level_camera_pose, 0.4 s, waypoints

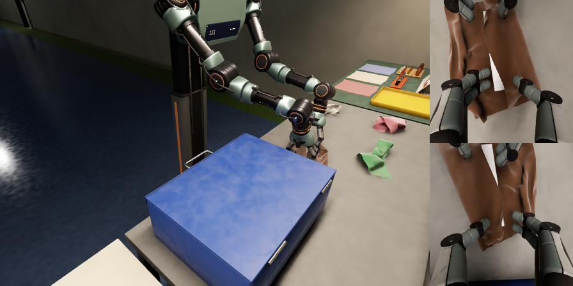R 355 592 826, 27 95 18, 82 -12 -56, 36, tips 0 -28 145, 12 26 147, -12 26 147. L 405 597 935, -23 93 -28, -77 0 63, 37, tips 0 29 146, 12 -26 146, -12 -26 147. Base. Camera 1458, 0 54 84, 100 0 0
R589648457527595518582488444036t500500500i500500500m500500500 L601649484477593472423500563037t500500500i500500500m500500500 B500500500

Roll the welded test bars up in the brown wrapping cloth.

R591648456527595518582487444039t500498501 L603649483477593472423500563036t500499500
